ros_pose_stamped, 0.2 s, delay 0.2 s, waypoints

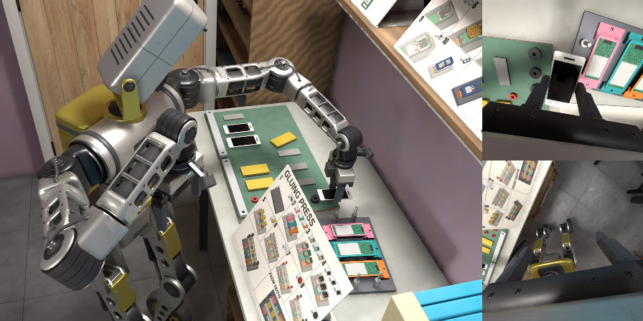R 308 -150 419, 0 0 -100, 0 -100 0, 110. L 487 390 117, -1 0 -100, 62 -79 -1, 46. Base. Camera 765 -744 1211, -36 66 -66, 86 51 5
right_pose: {position: {x: 0.3075, y: -0.1500, z: 0.4190}, orientation: {x: 1.000, y: 0.000, z: 0.000, w: 0.000}}
right_gripper: {position: 0.1100}
left_pose: {position: {x: 0.4874, y: 0.3897, z: 0.1174}, orientation: {x: -0.946, y: -0.325, z: 0.002, w: 0.003}}
left_gripper: {position: 0.0461}
base: {forward: 0.0000, left: 0.0000, turn_left: 0.000}

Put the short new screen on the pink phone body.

left_pose: {position: {x: 0.5622, y: 0.3511, z: 0.0854}, orientation: {x: -0.938, y: -0.345, z: 0.001, w: 0.000}}
left_gripper: {position: 0.0425}
